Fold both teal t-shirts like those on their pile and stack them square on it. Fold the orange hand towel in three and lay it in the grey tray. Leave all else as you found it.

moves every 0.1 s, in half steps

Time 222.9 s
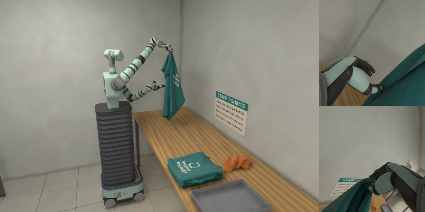C518 R532541800548588501578458454000t515536603i517547605m503544603e456554759 L520635818598513484484500401033t513483604i518438605m504438605e419668833

L480502489501506502500
L489502482500506500500
L498500478
L504500478
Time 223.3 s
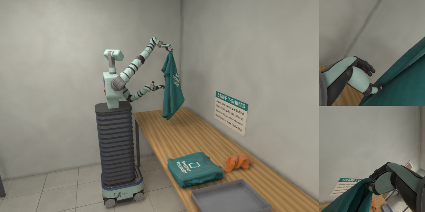C518 R532541800548588501578457454000t515536603i517547605m503544603e456554759 L518636815597513480480500402033t513483604i518438605m504438605e417669832

L510498483e513492496
L514498490
L518498497
L519498501
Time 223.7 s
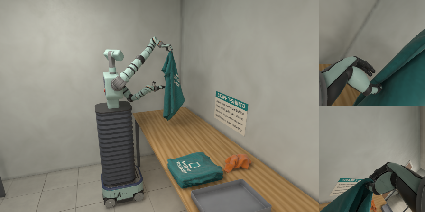C518 R532541800548588501578458454000t515536603i517547605m503544603e456554759 L522636813597513480480500402033t513483604i518438605m504438605e420667831

L519496503
L513496503
L506496500
L502496499
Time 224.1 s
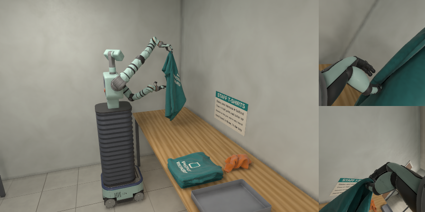C518 R532541800548588501578458454000t515536603i517547605m503544603e456554759 L525636813597513480480500402033t513483604i518438605m504438605e422666831

hold
hold
hold
hold
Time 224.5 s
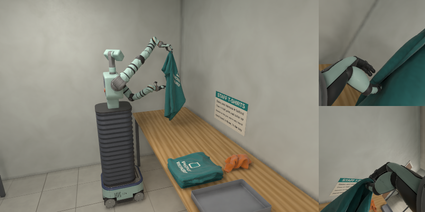C518 R532541800548588501578458454000t515536603i517547605m503544603e456554759 L526636813597513480480500402033t513483604i518438605m504438605e422666831

hold
hold
hold
hold
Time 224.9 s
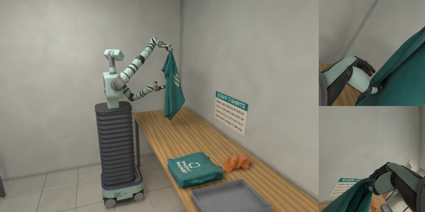C518 R532541800548588501578458454000t515536603i517547605m503544603e456554759 L526636813597513480480500402033t513483604i518438605m504438605e422666831

hold
hold
hold
hold
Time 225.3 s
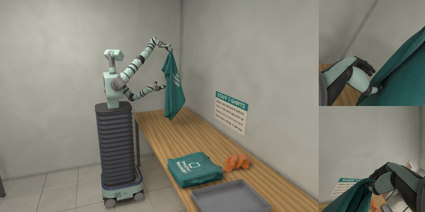C518 R532541800548588501578458454000t515536603i517547605m503544603e456554759 L526636813597513480480500402033t513483604i518438605m504438605e422666831

hold
hold
hold
hold
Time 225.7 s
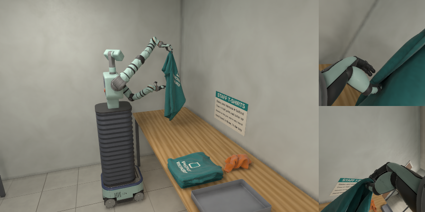C518 R532541800548588501578458454000t515536603i517547605m503544603e456554759 L526636813597513480480500402033t513483604i518438605m504438605e422666831

hold
hold
hold
hold
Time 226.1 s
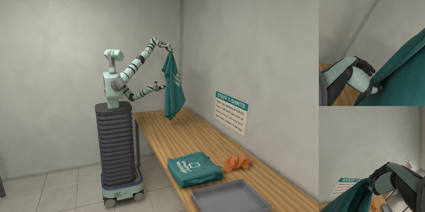C518 R532541800548588501578458454000t515536603i517547605m503544603e456554759 L526636813597513480480500402033t513483604i518438605m504438605e422666831

hold
hold
hold
hold
